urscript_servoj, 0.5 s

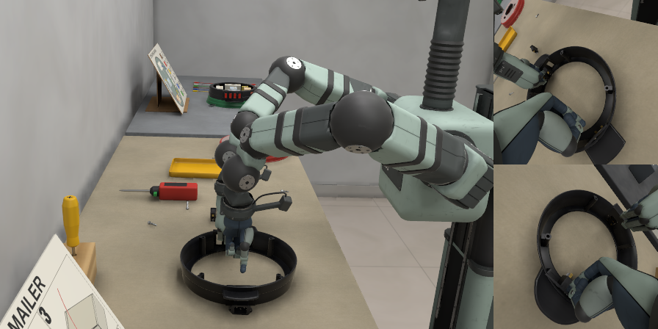R joints 112 3 57 83 51 -25 -91, 478 -15 34, -3 -47 -88, 7 88 -47, 0, tips 17 37 67, 15 37 103, 5 37 62, -8 34 55. L joints 122 31 51 102 53 -25 -107, 463 180 69, -2 44 -90, -4 89 44, 0, tips 18 -37 67, 14 -41 105, 5 -37 62, -9 -34 56. Torso joints 679. Base. Camera 516 1115 611, -5 -94 -33, -100 4 5
servoj([1.9538, 0.0549, 0.9935, 1.4569, 0.8875, -0.4405, -1.5914]) # right
rq_move(255) # right
set_thumb([0.017, 0.037, 0.067]) # right
set_index([0.015, 0.037, 0.103]) # right
set_middle([0.005, 0.037, 0.062]) # right
set_ring([-0.008, 0.034, 0.055]) # right
servoj([2.1342, 0.5464, 0.8899, 1.7823, 0.9248, -0.4436, -1.8618]) # left
rq_move(255) # left
set_thumb([0.018, -0.037, 0.067]) # left
set_index([0.014, -0.041, 0.105]) # left
set_middle([0.005, -0.037, 0.062]) # left
set_ring([-0.009, -0.034, 0.056]) # left
set_torso([0.679])
set_base([0.000, 0.000, 0.0000])

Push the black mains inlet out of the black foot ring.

servoj([1.9719, 0.1276, 0.9699, 1.5166, 0.8745, -0.4303, -1.6173]) # right
set_thumb([0.018, 0.037, 0.067]) # right
set_index([0.015, 0.035, 0.103]) # right
set_middle([0.005, 0.037, 0.063]) # right
set_ring([-0.008, 0.033, 0.056]) # right
servoj([2.0822, 0.8341, 0.9191, 1.8065, 0.7069, -0.5490, -1.9846]) # left
set_thumb([0.018, -0.038, 0.068]) # left
set_index([0.015, -0.041, 0.104]) # left
